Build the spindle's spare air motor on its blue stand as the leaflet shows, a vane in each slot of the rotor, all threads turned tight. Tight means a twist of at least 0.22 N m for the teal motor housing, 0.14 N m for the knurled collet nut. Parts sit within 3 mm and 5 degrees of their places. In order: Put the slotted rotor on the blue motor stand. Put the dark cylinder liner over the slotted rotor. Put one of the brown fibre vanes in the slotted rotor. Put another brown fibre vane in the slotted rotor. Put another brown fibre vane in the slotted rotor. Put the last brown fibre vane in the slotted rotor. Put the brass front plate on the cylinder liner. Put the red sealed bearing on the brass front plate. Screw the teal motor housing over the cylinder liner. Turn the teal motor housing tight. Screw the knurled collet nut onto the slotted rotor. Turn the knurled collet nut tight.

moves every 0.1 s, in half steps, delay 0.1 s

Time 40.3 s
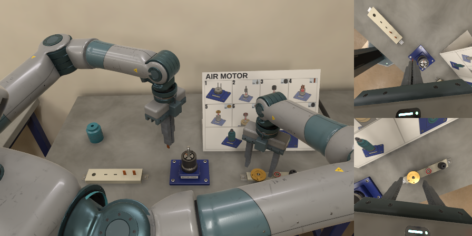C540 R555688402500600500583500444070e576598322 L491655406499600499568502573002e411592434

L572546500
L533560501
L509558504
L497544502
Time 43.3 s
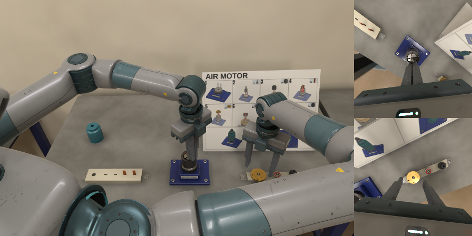C540 R555688402500600500583500444070e576598322 L500676406500600500573500568002e418605431

hold
hold
L496498498500500500511
hold
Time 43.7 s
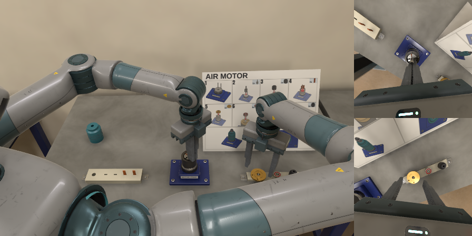C540 R555688402500600500583500444070e576598322 L500677406500600500573500568012e418605431

hold
L497498499
L497496499
L497484499
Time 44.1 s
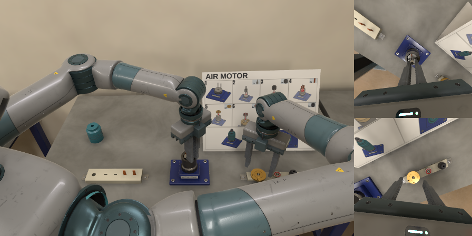C540 R555688402500600500583500444070e576598322 L500677406500600500573500568013e418605431

L497468499
L497440499
L494420497
L475414496500496500500
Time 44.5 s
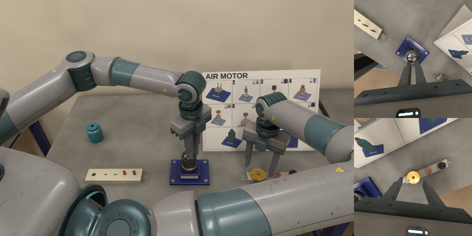C540 R555688402500600500583500444070e576598322 L500667406500600500573500568013e418601431

L448428498500492500503
L407468499500478500500
L374510500500464500500
L353540498500450500500
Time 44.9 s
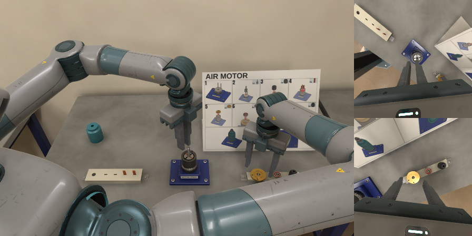C540 R555688402500600500583500444070e576598322 L488662406501600501566499575016e408595436

L346554498498442501503
L343556497498436501500
L343558497498434501500
L347558497498438501500e372526536
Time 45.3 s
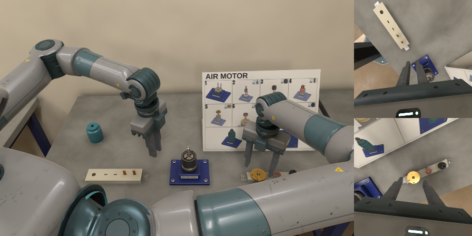C540 R555688402500600500583500444070e576598322 L463671407501600501537499593019e387599445

Re498492508 L358558495498444501503
L386562495498454501500
L419564497498466501500
L452558498499478503500
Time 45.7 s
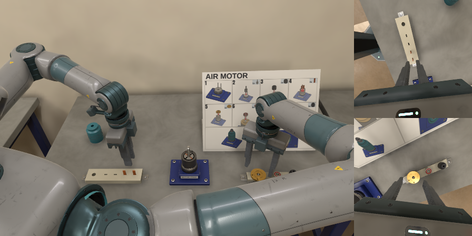C540 R555688402500600500583500444070e576597322 L444681407501600501510499600022e371604449

L476544498499488503500
hold
L495510499
L496502498
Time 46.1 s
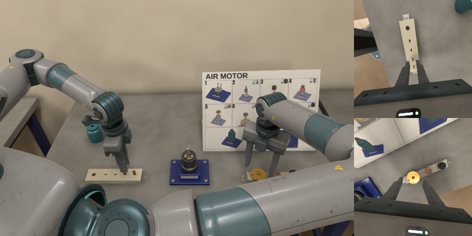C540 R555688402500600500583500444070e576597322 L441686407500600500504500600022e369608449

hold
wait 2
L500504500
L500510500
L499520498
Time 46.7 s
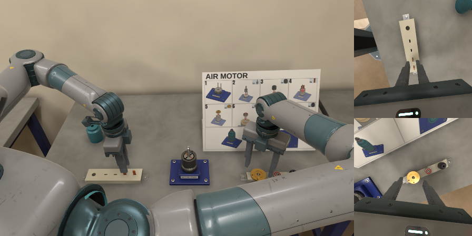C540 R555688402500600500583500444070e576597322 L441687407500600500504500600022e369609449

L497526499
L497526499
L497518499
L497510499
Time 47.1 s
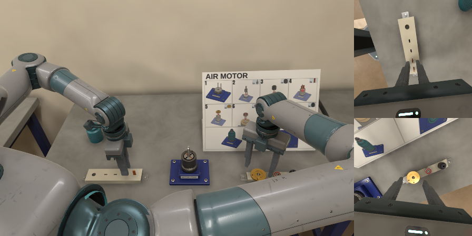C540 R555688402500600500583500444070e576597322 L441691407500600500504500600022e369612449

L497504499500500500478
hold
hold
hold
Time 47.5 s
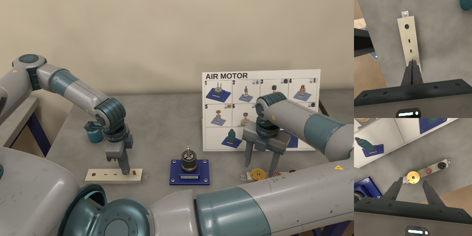C540 R555688402500600500583500444070e576597322 L441692407500600500504500600002e369612449

hold
hold
L499486498
L499472498
L499446498
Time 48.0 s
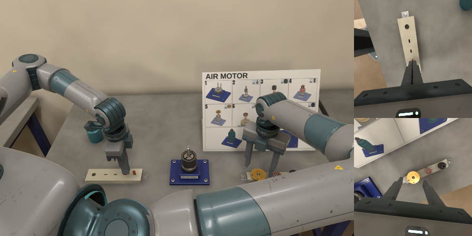C540 R555688402500600500583500444070e576597322 L441690407500600500504500600002e369611449

L503424498500498500500
L529410502500492500500
L559406505500482500500
L593412508500468500500
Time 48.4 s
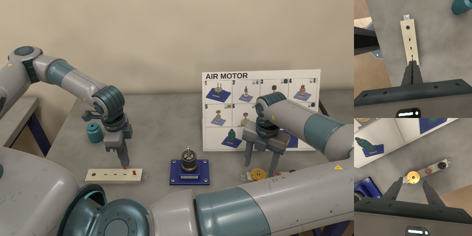C540 R555688402500600500583500444070e576597322 L445678407500600500500500600002e372603449

L615418511500456500500
L626422514500446500500e601444471
L631426514502440499500e604446464
L634428514502436496500
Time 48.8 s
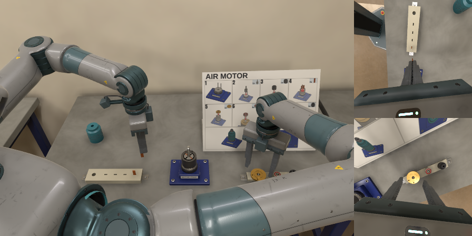C540 R555688402500600500583500444070e576597322 L465665409499600499473500596002e388594444

L635434513502436496500
L637450517501440497500
L636470518502446499500
L620500515502460499500
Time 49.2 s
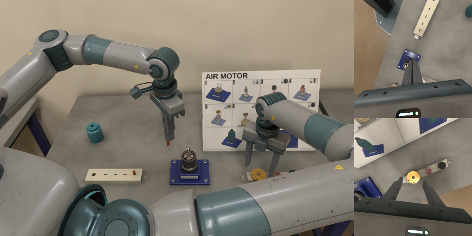C540 R555688402500600500583500444070e576597322 L491656412499600499439500579002e407588436

L595528512503472498500
L557550506
L524560502
L504554500501498497500
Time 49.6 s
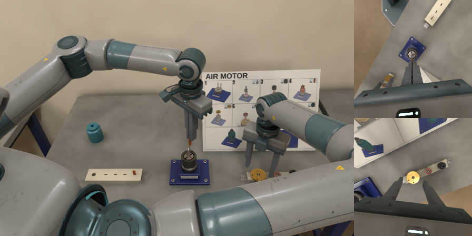C540 R555688402500600500583500444070e576597322 L501662413499600500432499573002e417592430

L496540500
L496522498
hold
L497502499
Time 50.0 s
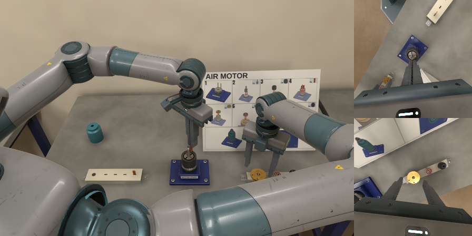C540 R555688402500600500583500444070e576597322 L501667413500600500432500573002e417595431

hold
hold
hold
hold
L496498498
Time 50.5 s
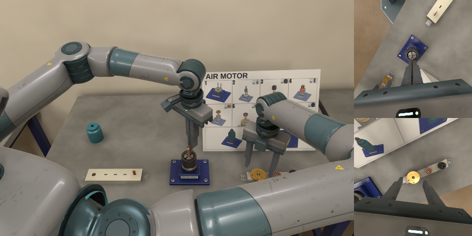C540 R555688402500600500583500444070e576597322 L500667413500600500432500573002e417595431

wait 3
L496500498
L496504498
L495508496
L496510498
L496510498
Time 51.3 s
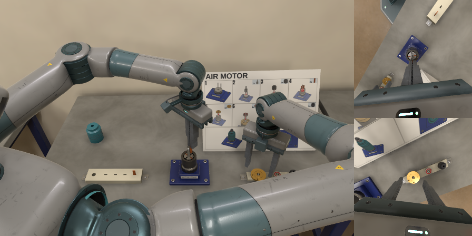C540 R555688402500600500583500444070e576597322 L500669413500600500432500573002e417596431

L496510498
L496510498
L497512499
L497512499
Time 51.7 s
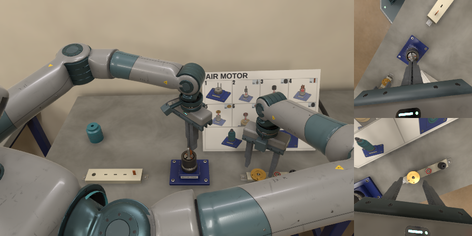C540 R555688402500600500583500444070e576597322 L500671413500600500432500573002e417597431

L497512499
L497510499
L496510498
L496510498
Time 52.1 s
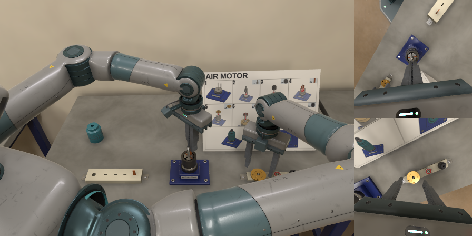C540 R555688402500600500583500444070e576597322 L500673413500600500432500573002e417599431

L496510498
L497508499
hold
hold
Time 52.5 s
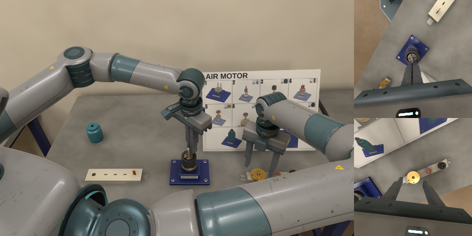C540 R555688402500600500583500444070e576597322 L500675413500600500432500573002e417600431

hold
hold
L497500499500500500511
hold
hold
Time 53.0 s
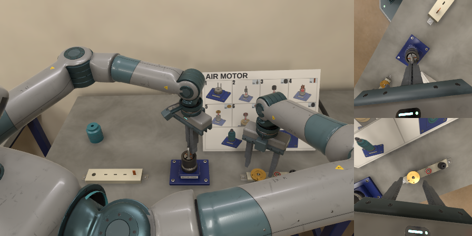C540 R555688402500600500583500444070e576597322 L500675413500600500432500573013e417600431

hold
L498490497
L498478497
L496458498
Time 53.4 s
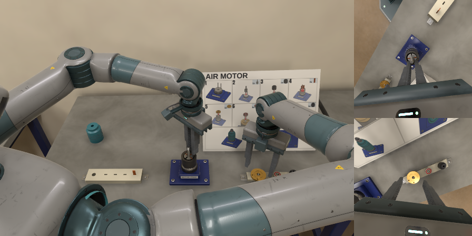C540 R555688402500600500583500444070e576597322 L500674413500600500432500573013e417599431

L496434498
L485422497500502500500
L462426495500506500500
L428456489500518500503
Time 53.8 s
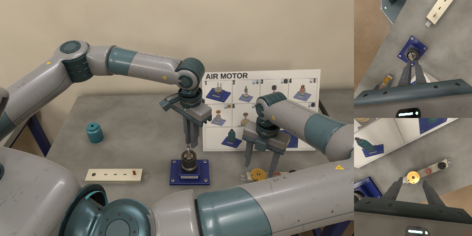C540 R555688402500600500583500444070e576597322 L498663413500600500433500574013e415593432

L394496486500532500500
L370530484500546500500
L357548482500556500500
L353556479498562501504
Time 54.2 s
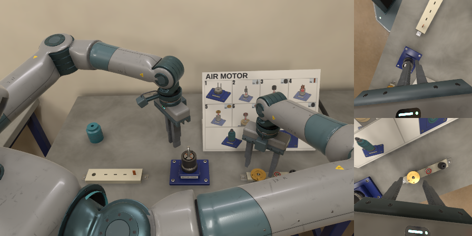C540 R555688402500600500583500444070e576597322 L480665411501600501451500587016e400593440

L353558479498566501500
L358558479498564501500
L365558480499560503500
L386560484499550503500
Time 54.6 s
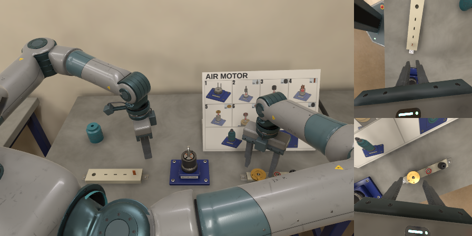C540 R555688402500600500583500444070e576597322 L457674408501600501484500599020e382599447

L416564487499538503500
L448560491498526501503
L473548493
L486530496500508500500
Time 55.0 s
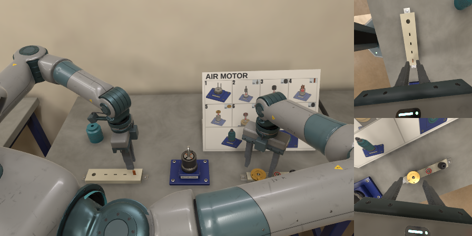C540 R555688402500600500583500444070e576597322 L446684406500600500502500600023e373606449

hold
L496506498
hold
hold
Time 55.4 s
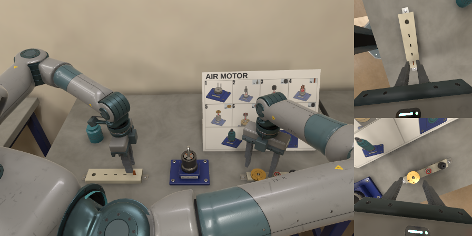C540 R555688402500600500583500444070e576597322 L446687406500600500504500600023e373608449

hold
L497498499
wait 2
L498504501
L498510501
L500520500
L499526498
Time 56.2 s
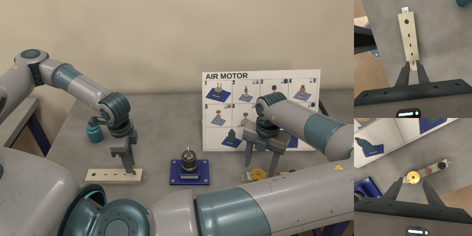C540 R555688402500600500583500444070e576597322 L446688406500600500504500600023e373609449

L499524498
L497518499
hold
L497504499500500500477
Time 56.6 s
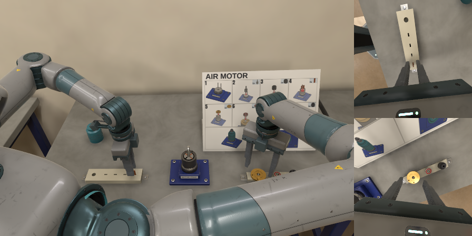C540 R555688402500600500583500444070e576597322 L446691406500600500504500600023e374611449

hold
hold
hold
hold
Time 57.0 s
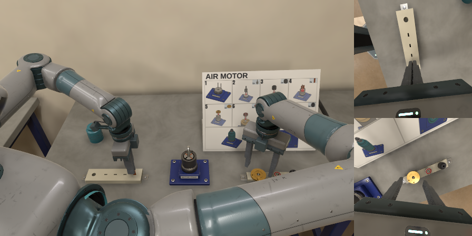C540 R555688402500600500583500444070e576597322 L446692406500600500504500600002e374611449

hold
L499486498e503484501
L498472497
L499444498
L503422498500498500500
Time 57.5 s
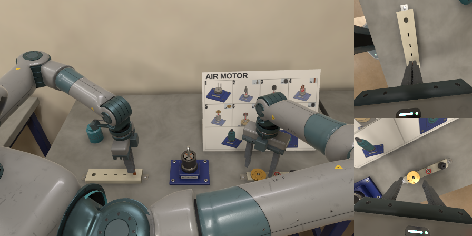C540 R555688402500600500583500444070e576597322 L446688406500600500504500600002e374608449

L525404499500490500500
L552398497500478500500
L582398498500460500500
L603402498500442500500
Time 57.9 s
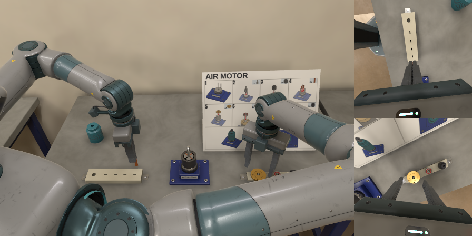C540 R555688402500600500583500444070e576597322 L453672406500600500493500600002e379598447

L617406498500430500500
L624410497500424500500
L630428496502424499500
L631452495501430497500
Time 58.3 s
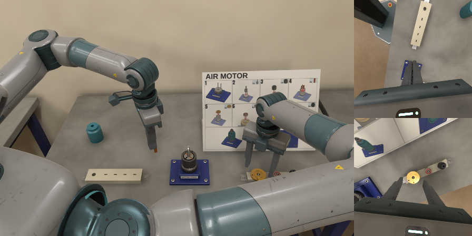C540 R555688402500600500583500444070e576597322 L473658406499600500454500589002e396588440

L620490495501446497500
L598522498501464497500
L563548500501480497500
L532560502
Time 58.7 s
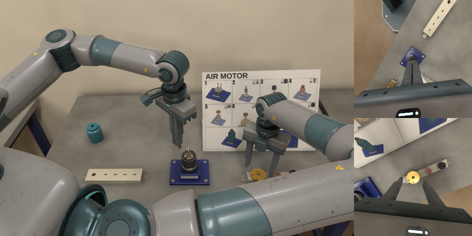C540 R555688402500600500583500444070e576597322 L491659405499600499433500574002e411589433

L511554503
L501540502502500499500
L498522501
hold
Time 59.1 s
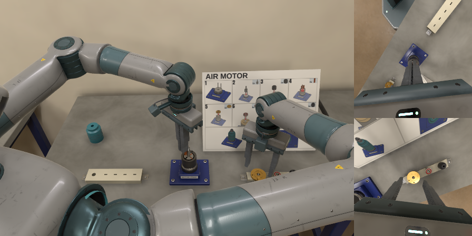C540 R555688402500600500583500444070e576597322 L493667406500600500432500573002e412593433

hold
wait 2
L496500498
L499502498
L499506498
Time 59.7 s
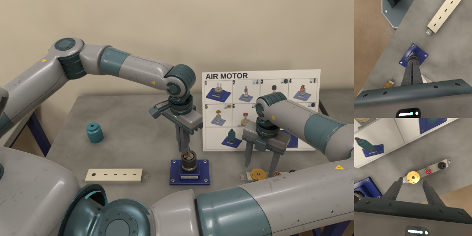C540 R555688402500600500583500444070e576597322 L493667406500600500432500573002e412593433

L500508500
L497510499
L497510499
L497510499
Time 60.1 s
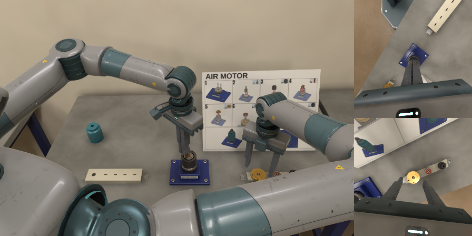C540 R555688402500600500583500444070e576597322 L493669406500600500432500573002e413595433

L497510499
L497512499
L499512498
L499512498
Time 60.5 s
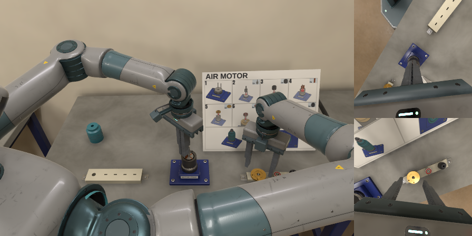C540 R555688402500600500583500444070e576597322 L493671406500600500432500573002e413596433

L496510498
L496510498
L496510498
L497510499
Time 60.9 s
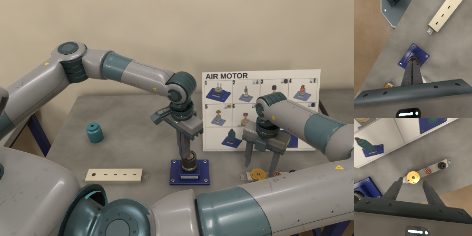C540 R555688402500600500583500444070e576597322 L493673406500600500432500573002e413597434

L497510499
L497512499
L499512498
L499510498
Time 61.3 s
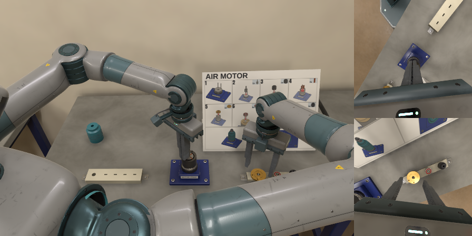C540 R555688402500600500583500444070e576597322 L493675406500600500432500573002e413598434

hold
L497502499
hold
hold
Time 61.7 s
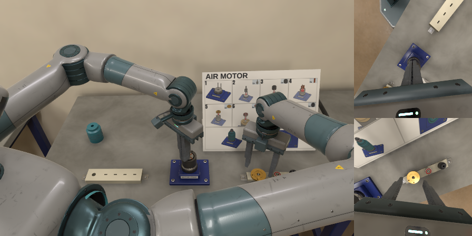C540 R555688402500600500583500444070e576597322 L493676406500600500432500573002e413599434

L496498498
hold
R497500499 L496498498500500500511
R501506502
R502514503
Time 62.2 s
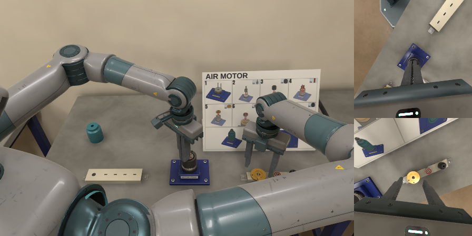C540 R555688402500600500583500444070e576597322 L493677406500600500432500573013e413599434

R502526503
R501534502
R498538501500502500500
R498532501 L499492498
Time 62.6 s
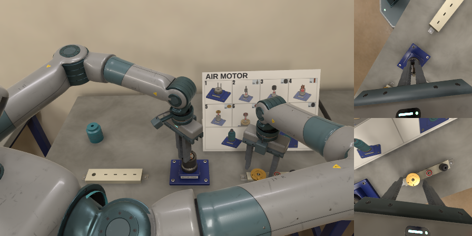C540 R556694403500600500583500444070e576599324 L493677406500600500432500573013e413599434

R497524499 L499480498
R497514499 L497460499
L497436499e497456495
R499500498502500499460 L496420498e496448493
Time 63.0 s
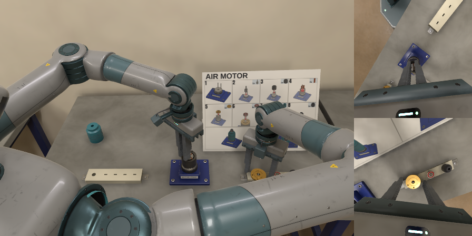C540 R556697403500600500582500443070e576600325 L493672406500600500432500573013e413596433

R499498498502500499460 L496418498e498452492
R499496498500500500460 L496428498
R497498499500500500490 L497448499
R497498499500500500490 L497466499
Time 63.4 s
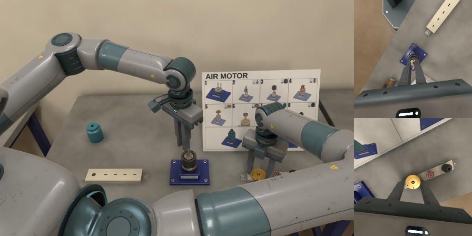C540 R556697403500600500582500443051e576601325 L493660406500600500432500573013e412588432

R497496499500500500490 L497482499
hold
hold
hold
